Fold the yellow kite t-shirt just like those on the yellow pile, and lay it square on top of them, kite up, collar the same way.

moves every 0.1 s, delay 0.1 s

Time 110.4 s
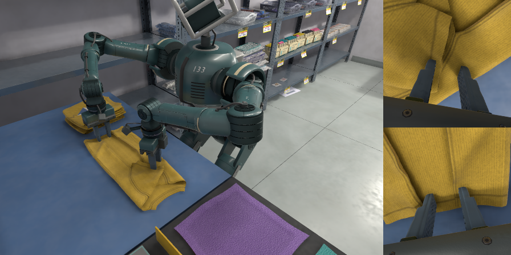C534 R414655452500600501426500433032e398582523 L471655413500600500528500596031e534588375

R502501503500503500500 L499501497500502501500
R504501504500504500500 L498501496500504500500
R506502506501505499500 L497501495500505499500
R507502507501506499500 L497501494500506500500
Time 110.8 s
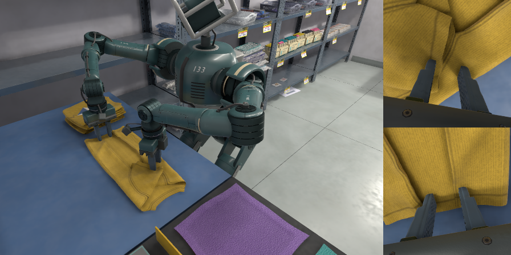C534 R415655453500600500423500436033e398582523 L470655412500600500531500595031e535588374

R509501509501508500500 L496502493500508500500
R511502510500510500500 L495501492500510500500
R513502510500511500500 L494501491500511500500
R514501510500511499500 L493501490500511500500
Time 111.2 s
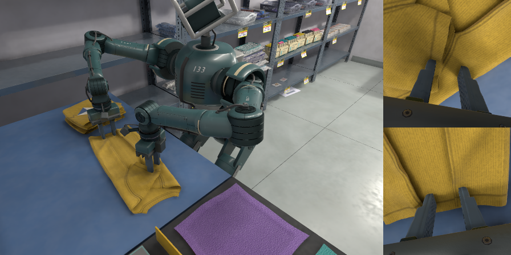C534 R419655456500600500416500445033e397582525 L469655409500600500542500591031e535589374

R515502510501512499500 L492502490500512500500
R515502510501513499500 L492502491500512500500
R516501509501513500500 L491501491500512500500
R517502509500512500500 L491501491500512500500
